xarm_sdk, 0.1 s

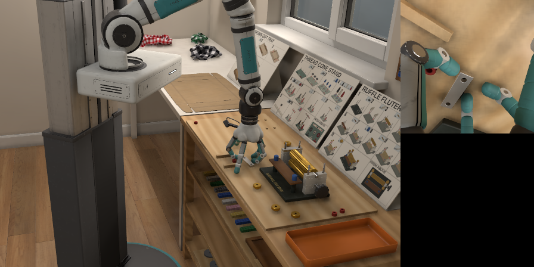R 404 260 7, 0 0 -100, 95 32 0, 41, tips 0 -29 132, 113 -37 129, 16 23 132, -17 23 132, -113 -36 130. Base. Camera 838 -1255 792, -35 85 -40, 92 39 3
arm.set_servo_cartesian([403.9, 260.0, 7.2, 179.8, 0.1, 108.9])
arm.set_gripper_position(222)
arm.move_thumb(0.0, -28.7, 131.5)
arm.move_index(113.0, -36.6, 128.9)
arm.move_middle(16.4, 23.2, 131.6)
arm.move_ring(-17.2, 23.0, 131.6)
arm.move_little(-112.5, -36.5, 129.5)
base.move(0.0, 0.0, 0.0)

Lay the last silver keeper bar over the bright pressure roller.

arm.set_servo_cartesian([403.2, 259.2, 5.2, 179.9, 0.1, 108.9])
arm.set_gripper_position(190)
arm.move_thumb(0.0, -24.6, 132.7)
arm.move_index(113.0, -36.6, 128.8)
arm.move_middle(14.5, 20.2, 132.7)
arm.move_ring(-14.2, 20.0, 132.8)
arm.move_little(-112.7, -36.2, 129.5)
base.move(0.1, -0.1, 0.0)
